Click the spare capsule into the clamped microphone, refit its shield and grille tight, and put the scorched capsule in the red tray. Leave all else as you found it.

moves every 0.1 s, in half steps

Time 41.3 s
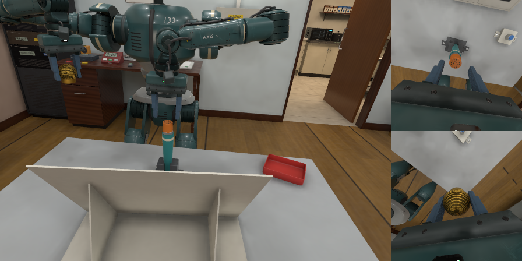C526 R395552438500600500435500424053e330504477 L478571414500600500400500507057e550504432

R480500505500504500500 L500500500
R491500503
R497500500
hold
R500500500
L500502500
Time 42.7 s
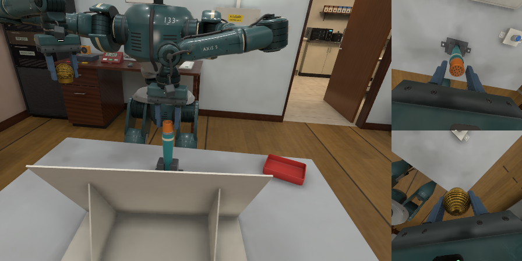C526 R392552439500600500433500425053e329505480 L479579414500600500400500507045e550509431

L500500500
L500500500500500500483
hold
hold
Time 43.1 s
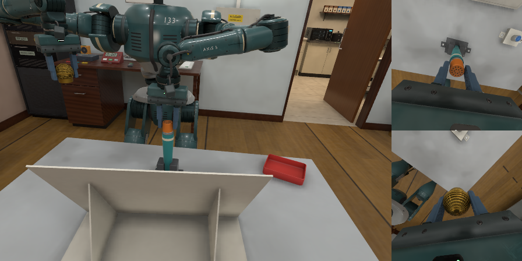C526 R392552439500600500433500425053e329505480 L479579414500600500400500507036e550509431

hold
hold
L500500500500500500494
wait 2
L500492500
L500480500
L500466500e504478504
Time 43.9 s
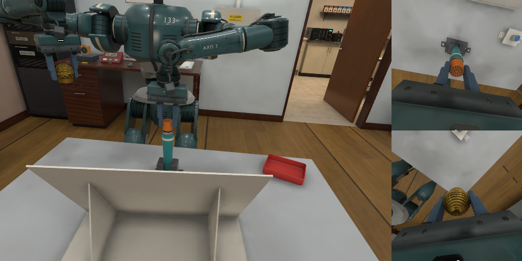C526 R392552439500600500433500425053e329505480 L479577414500600500400500507031e551508431

L503456500e503472506
L518450499
L538450500
L566470500
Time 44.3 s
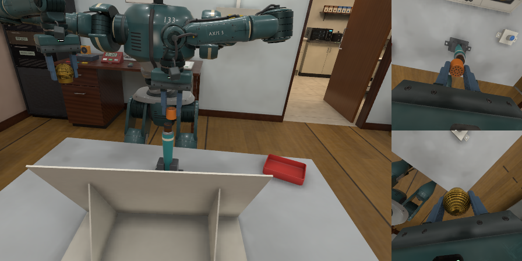C526 R392552439500600500433500425053e329505480 L483567414500600500400500507031e555503435

L591498500
L598522498
L591542500e562522554
L574564499e547522544
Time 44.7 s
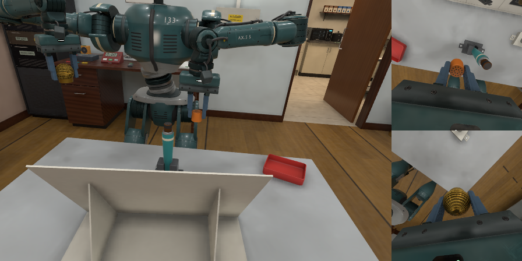C526 R392552439500600500433500425053e329505480 L501569414499600500400499507031e570506447

L555580497499500499500e529532528
L534592498e512538510
L517600500e500540497
Re500498500 L506600500e492536488
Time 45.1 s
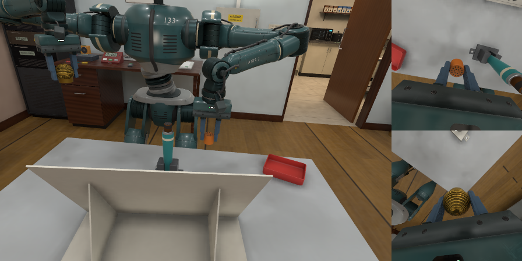C526 R392552439500600500433500425053e329505480 L512591414500600500400500507031e574514450

L501596499
L500588500
L500582500
L499570499
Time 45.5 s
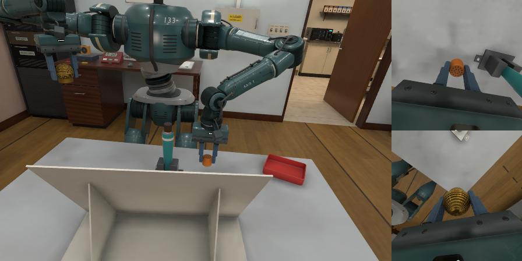C526 R392552439500600500433500425053e329505480 L512609414500600500400500507031e571523447

L499558499
L500546500500498500500
L501538501e489512491
L500526500
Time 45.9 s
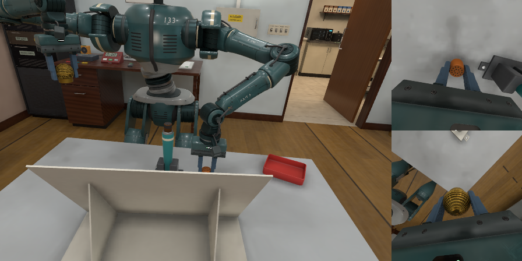C526 R392552439500600500433500425053e329505480 L512622414500600501400500506031e568527444

L499514499
L500508500
hold
hold
